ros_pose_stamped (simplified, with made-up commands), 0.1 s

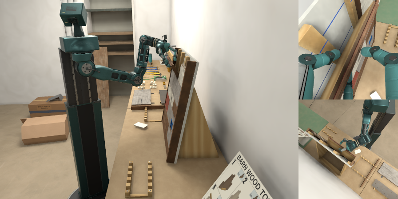R 300 470 1346, 75 3 -66, -40 -77 -49, 50, tips 0 -27 152, 32 19 152, -32 18 153. Base. Camera 1419 -310 1589, -82 46 -34, 49 87 -2
pose: {position: {x: 0.3004, y: 0.4699, z: 1.3460}, orientation: {x: -0.860, y: 0.302, z: -0.382, w: 0.152}}
gripper: {position: 0.0504}
thumb: {thumb_x: 0.0000, thumb_y: -0.0266, thumb_z: 0.1522}
index: {index_x: 0.0321, index_y: 0.0185, index_z: 0.1524}
middle: {middle_x: -0.0319, middle_y: 0.0184, middle_z: 0.1525}
base: {forward: 0.0000, left: 0.0000, turn_left: 0.000}

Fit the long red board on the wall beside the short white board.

pose: {position: {x: 0.3001, y: 0.4702, z: 1.3553}, orientation: {x: -0.851, y: 0.308, z: -0.388, w: 0.174}}
gripper: {position: 0.0502}
thumb: {thumb_x: 0.0000, thumb_y: -0.0276, thumb_z: 0.1526}
index: {index_x: 0.0299, index_y: 0.0174, index_z: 0.1524}
middle: {middle_x: -0.0324, middle_y: 0.0185, middle_z: 0.1522}
